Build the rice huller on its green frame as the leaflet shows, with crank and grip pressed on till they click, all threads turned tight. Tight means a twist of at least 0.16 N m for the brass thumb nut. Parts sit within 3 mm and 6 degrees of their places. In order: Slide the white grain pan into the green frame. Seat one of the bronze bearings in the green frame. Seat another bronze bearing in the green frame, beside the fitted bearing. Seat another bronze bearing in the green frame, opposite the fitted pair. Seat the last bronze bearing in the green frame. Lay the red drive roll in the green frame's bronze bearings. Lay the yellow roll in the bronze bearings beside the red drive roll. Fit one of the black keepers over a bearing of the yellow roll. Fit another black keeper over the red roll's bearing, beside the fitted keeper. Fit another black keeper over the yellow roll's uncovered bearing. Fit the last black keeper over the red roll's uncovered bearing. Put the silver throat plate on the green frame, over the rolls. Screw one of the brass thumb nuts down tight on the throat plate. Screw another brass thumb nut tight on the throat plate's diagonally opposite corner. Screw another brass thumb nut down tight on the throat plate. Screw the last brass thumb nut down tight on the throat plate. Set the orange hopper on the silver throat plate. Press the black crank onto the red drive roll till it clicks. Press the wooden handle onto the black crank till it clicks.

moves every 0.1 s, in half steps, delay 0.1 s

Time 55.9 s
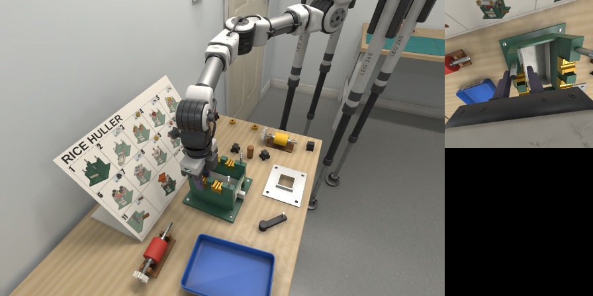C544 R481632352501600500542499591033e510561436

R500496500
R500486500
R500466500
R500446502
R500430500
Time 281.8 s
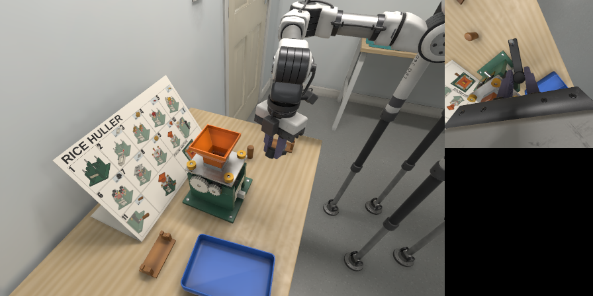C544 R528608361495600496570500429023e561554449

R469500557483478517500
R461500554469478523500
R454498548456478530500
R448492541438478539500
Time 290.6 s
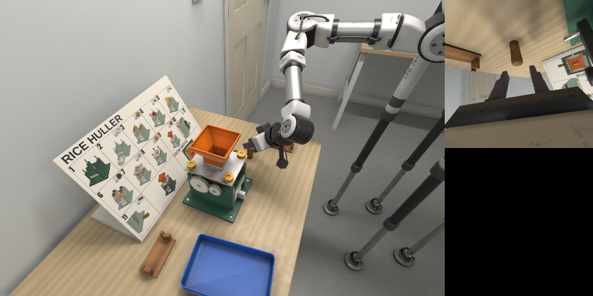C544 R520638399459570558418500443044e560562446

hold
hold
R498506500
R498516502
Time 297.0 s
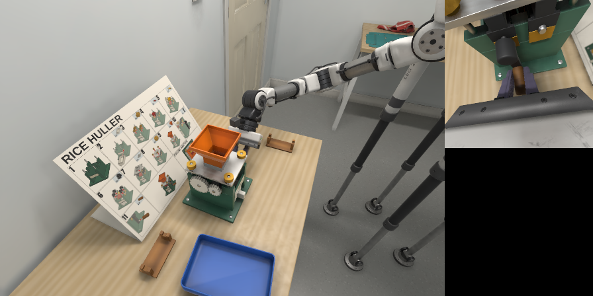C544 R505646376471572437410500543021e597614463

R498498487
R501498494
R506498499
R507500503
R507500507
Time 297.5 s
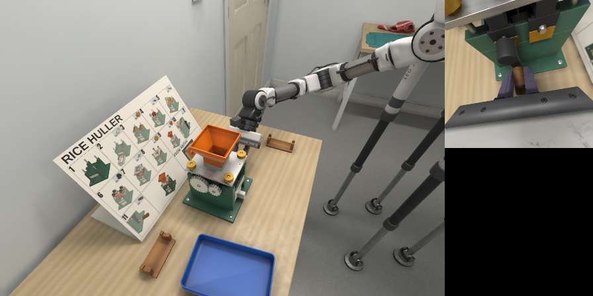C544 R506646376470571436410500543021e598614463

hold
hold
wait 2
R500502500
R500502498
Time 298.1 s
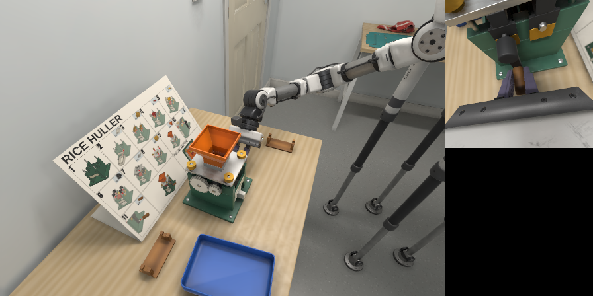C544 R506646377470571436409500542021e599615463

R499502496500498500515
hold
hold
hold
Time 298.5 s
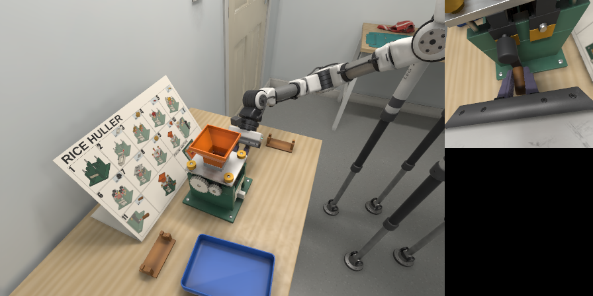C544 R506646377471571435409501542035e598614463

hold
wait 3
R501492504
R504484511500500500540
R510470520500500500540
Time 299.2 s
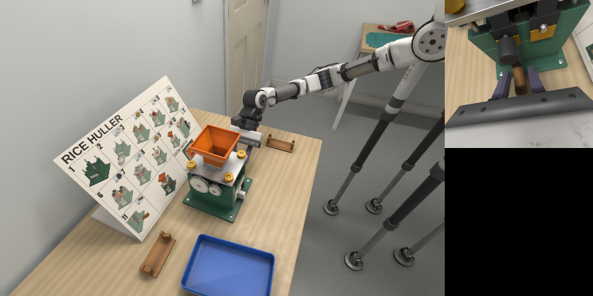C544 R507644378471571436409500542036e599614464

R515458527500500500540
R523448531500500500540
R531442528500500500540
R547434523500500500540
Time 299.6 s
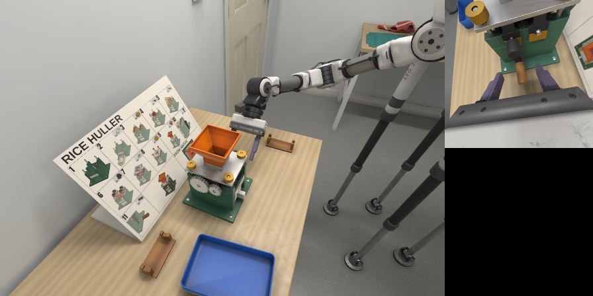C544 R511634383470571436409500542076e602611469

R557428521500500500534
R561424520
R560426517
R551440512
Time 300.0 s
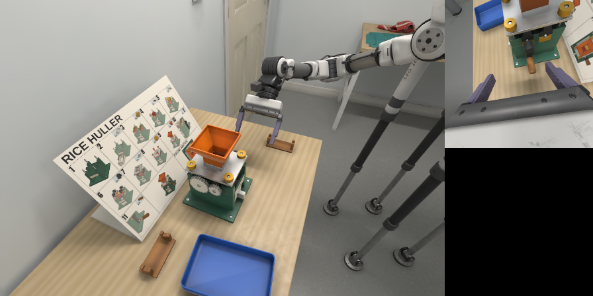C544 R523619387470570436409500542110e609608476

R537458509
R519478506
hold
R500500498
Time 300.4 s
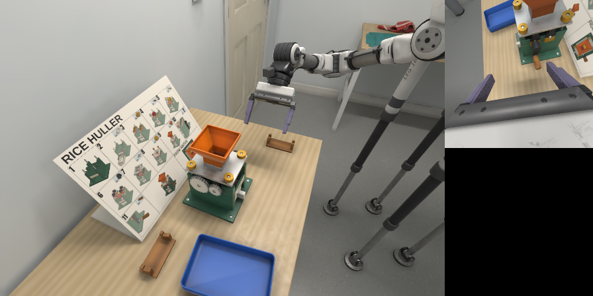C544 R528613389470571436409500542110e611606478

hold
hold
hold
hold
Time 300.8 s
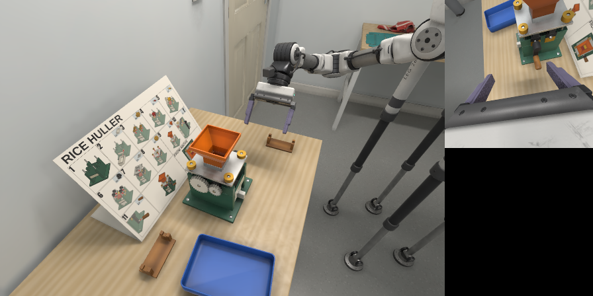C544 R528613388470571436409500542110e611606478

hold
hold
hold
hold
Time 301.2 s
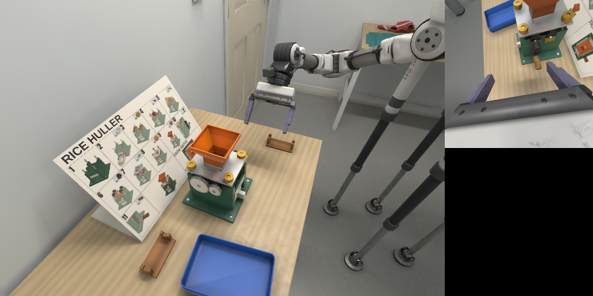C544 R528613388470571436409500542110e611606478

hold
hold
hold
hold
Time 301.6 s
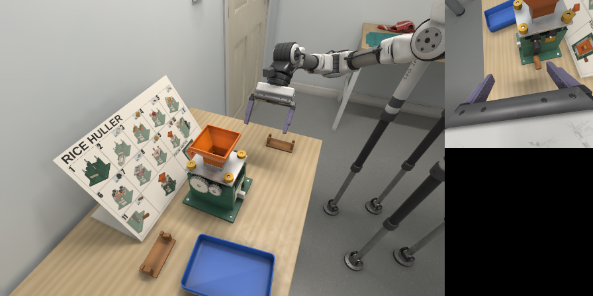C544 R528613388470571436409500542110e611606478

done
